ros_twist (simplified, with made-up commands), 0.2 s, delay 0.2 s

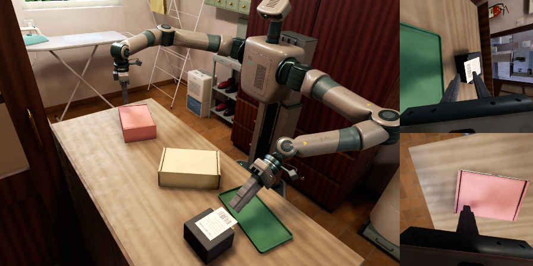R 759 -248 128, 0 0 -100, 17 99 0, 0. L 639 562 95, 81 12 -58, 57 9 82, 38. Base. Camera 1065 996 767, -44 -71 -55, -87 49 6

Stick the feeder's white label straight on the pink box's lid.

right_twist: {linear: {x: 0.002, y: 0.000, z: -0.001}, angular: {x: 0.00, y: 0.00, z: 0.00}}
right_gripper: {position: 0.000}
left_twist: {linear: {x: 0.077, y: 0.008, z: -0.008}, angular: {x: 0.00, y: 0.01, z: -0.04}}
left_gripper: {position: 0.038}
cmd_vel: {linear: {x: 0.000, y: 0.000}, angular: {z: 0.00}}
